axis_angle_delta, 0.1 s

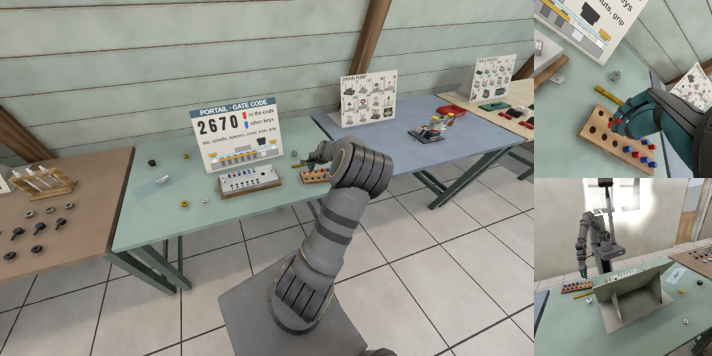R 442 -357 88, 0 0 -100, 85 -52 0, 5, tips 13 32 105, 20 49 106, 6 49 106. Base. Camera 8 118 688, 59 -33 -74, -49 -87 0

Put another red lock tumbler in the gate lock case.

position: 3.8 5.5 2.2; rotation: 0.00 -0.03 1.00 1.5; gripper: 0.0; thumb: 0.1 0.7 -0.2; index: -0.1 -0.3 -0.1; middle: 0.0 -0.3 -0.1
base: 0.0 0.0 0.0
